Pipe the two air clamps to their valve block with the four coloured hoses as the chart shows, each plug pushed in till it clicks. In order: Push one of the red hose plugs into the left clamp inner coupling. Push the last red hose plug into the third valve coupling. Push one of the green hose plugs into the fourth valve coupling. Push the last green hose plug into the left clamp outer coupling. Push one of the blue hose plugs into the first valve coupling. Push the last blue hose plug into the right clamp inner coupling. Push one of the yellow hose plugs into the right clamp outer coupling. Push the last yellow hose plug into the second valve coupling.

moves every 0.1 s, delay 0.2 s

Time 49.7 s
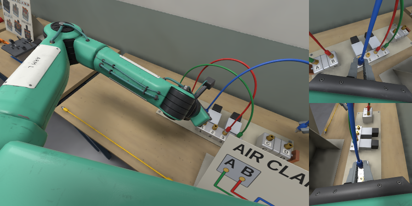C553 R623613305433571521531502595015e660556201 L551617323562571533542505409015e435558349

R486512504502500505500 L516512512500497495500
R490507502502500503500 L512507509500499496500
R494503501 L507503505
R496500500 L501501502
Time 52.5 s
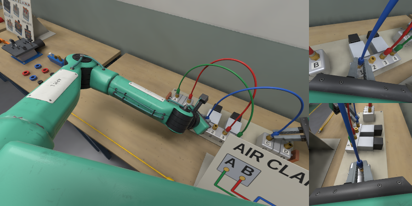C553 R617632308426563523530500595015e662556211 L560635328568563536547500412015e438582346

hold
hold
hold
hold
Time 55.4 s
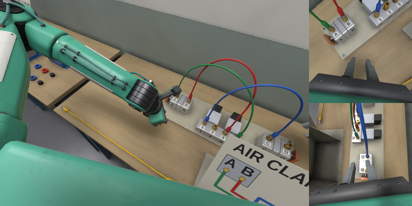C553 R621605299456589512536505593028e660555200 L510627327533591523515519403028e410542343

R487476490495502491500 L448501509500507515500
R485476491495501490500 L449501509500507514500
R481477491495501491500 L450502509501506514500e468506483
R474478492495501491503 L451503508501506514500e467515483
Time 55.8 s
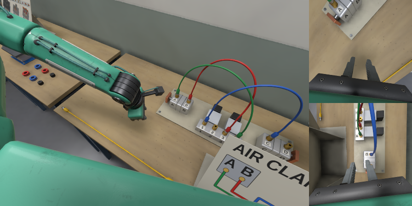C553 R617596296470595508539505592028e661554203 L489628332516596522500522402031e397534337

R464480494496501492500 L452504507500506514500e469518483
R455481495496501492500e500475540 L454503508501507514503e473515484
R450483495496501493500 L456504508501506513500e475516483
R448482496496501493500 L458504507501506513500e478513484
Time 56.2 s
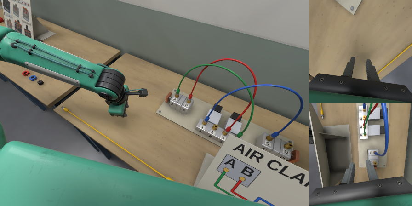C553 R606586293483599502541505591031e662549213 L469628335499598522486521403031e383538329

R447483496496501494500 L458505506501506513500e479510484
R447483496497501494500 L457505506501506513500e481511483
R447484495497501494500 L457504506501506513500e480515481
R447484495496501493500 L458504506501506513500e479517480
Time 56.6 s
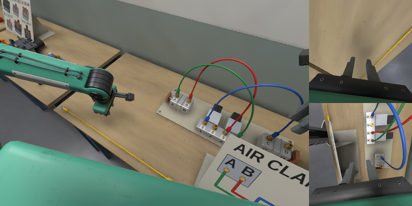C553 R585579291494600496544506590031e660535235 L451630339483596524473519406031e373544321

R448486495496501493500 L458504506500506512500e484510481
R450491495496501494503 L461504506500505511500e485507482
R456503494496501494500 L467503505501505510500e488510484
R462516494496501493500 L473503503501504508500e489511485
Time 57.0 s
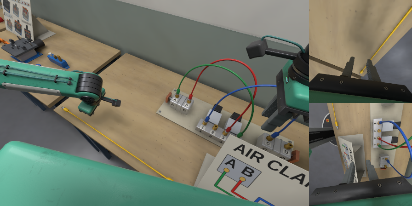C553 R563572290506599492546505589031e647517260 L433633342469591527461513409034e364549312

R467530493496501493500 L479503502501503506500e493507489
R470538493496501493500 L483503502501502505500
R473541492496501492500 L485503502500502505500
R473542492496501492500 L485504502500502504500
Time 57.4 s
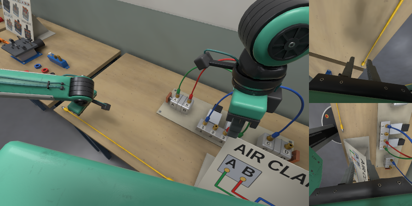C553 R546578288517598486548505588034e628508281 L421634344460587530455509411034e359553305

R472542491496501492500e446514542 L485504501501502504500
R472541491496502492500e445517537 L484503501501502504500e494508490
R473542491496502492500e444522533 L484502502500502504500
R473542492496501492500 L484503501500502504500
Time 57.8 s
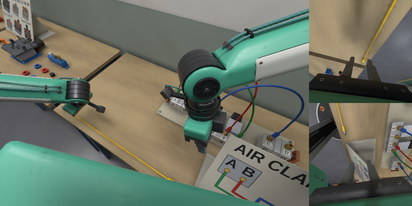C553 R534597284529593479550504587034e605512300 L414636345455584531452507413034e356554301

R473541492496501492500 L486503502501502504500
R473542492496501492500 L486503501500502504500
R474542491496502492500 L485503501500502504500
R474541491497502492500 L485503502501502504500
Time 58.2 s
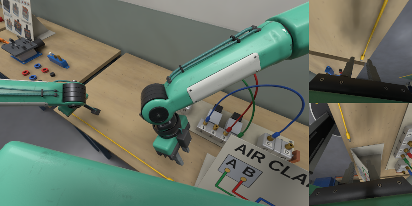C553 R523615282540587473552503585034e581523313 L407638347451581533449504414034e354556297

R475539492497501493500 L486503501501501504500
R479534493497501494500e471548506 L487502501500501503500
R485525494498501496500e487551504 L491501500500501502500e497502493
R491516496499500497500e496540502 L496500500500501502500e498504496
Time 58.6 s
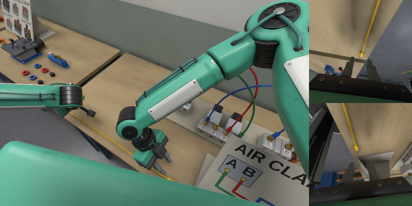C553 R511632278550580467554501584034e560539318 L401640348448578535446502416034e353556294

R497507498500500499500 L499499499
hold
hold
hold
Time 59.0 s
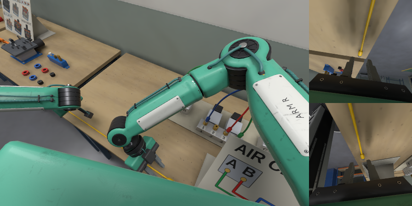C553 R506640277554576465555500584034e556555319 L398641348446577535445500416034e352558292

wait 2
L502498499
R502500499
L502498499
hold
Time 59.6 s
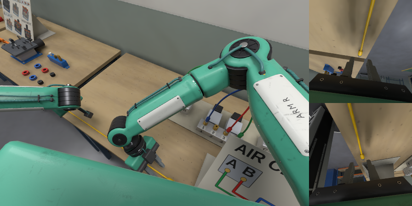C553 R507640277554577465555500584034e556555319 L398641349446577535445500416034e352558292

hold
hold
R507504496 L496504502
R514511492500499500500e511517500 L491510505
R521518489e521527500 L486517508
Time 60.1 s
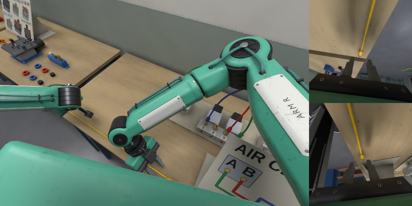C553 R507640277554577465555500584034e557555319 L398640349446577535445500416034e352558292

R525523487500499500500e519525499 L483521510501499500500
R522522488500499500500 L484521509
R515518490 L488517507
R509513493 L492512504
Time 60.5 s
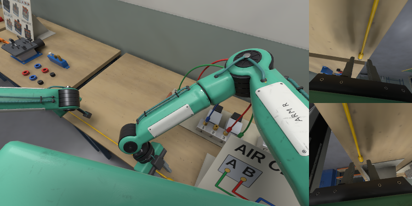C553 R515648273554577465554500584034e563563319 L392647352446577535446500416034e352558292

R506509496 L495508503
R504504497
hold
hold
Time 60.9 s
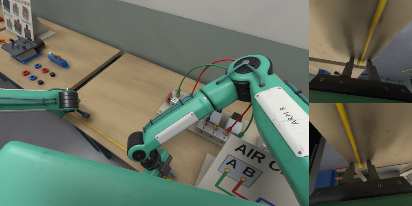C553 R519653271554577466553500585034e565567319 L389653355446577535446501416034e352559293

R503502498499500500466 L498503500500500500466
hold
hold
hold
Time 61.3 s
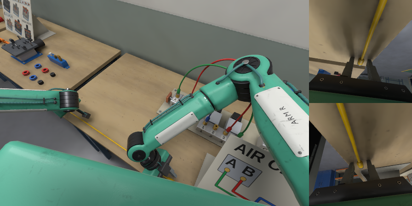C553 R519653271555577467553499585029e565566319 L388653355446577534446500416033e352559294

hold
hold
R502499498500500501500 L500500501500500499500
R503492498501500503500 L503495502500499497500
R504479499503499507500 L508486503500498495500
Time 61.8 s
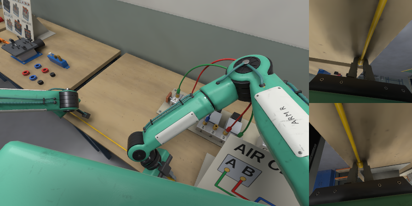C553 R519653271555577466553500585015e565566319 L388653355446577535446500416015e352559294

R507465499505499510500 L513474503500496493500
R509455499505498512500 L517467503500495490500
R509451502504498513500 L518465503499495489500
R510449505502498512500 L520464503499495489500
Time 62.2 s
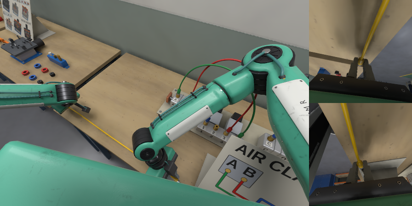C553 R521643271546584471552501586015e573559319 L392646356452581532450504414015e352558291

R512448509500498510500e543463487 L523464502499495490500
R515449511499498507500 L527464501499496491500
R519450512498498506500 L530463499499496491500
R521451511497498505500 L532462497499496491500
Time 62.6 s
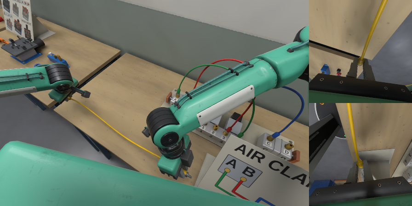C553 R526621274532591474548508587015e590544315 L401631358463589527457510410015e350556288

R522450512497499505500 L533461497500496491500
R523450512498499505500 L534461497500496491500
R524451511499499505500 L534461496499496491500
R524451510499499505500e537481468 L535461496499496491500e510485517
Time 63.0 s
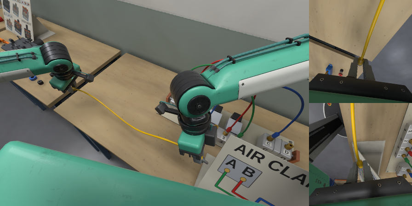C553 R534601279524593472546515588015e609532306 L414615357473593525464515408015e351553291

R524451510500499505500e534482467 L535460496499496491500
R525452510501499506500e532488467 L536460496499495491500
R526455509502499506500e532491466 L537462496499495490500
R529460509502499507500 L539466495499496490500
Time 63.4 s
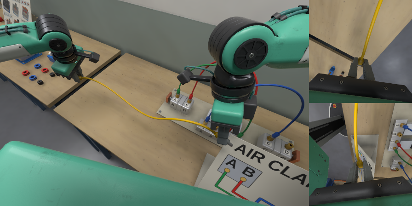C553 R544580284517595472543518588015e625524292 L429598356484596522472517406015e354548297

R533467510503500507500 L540473492499496490500
R538478512504500507500 L544482489499496490500
R542489514505499508500 L547492486499496491500
R545498516506499508500 L549500483499496491500
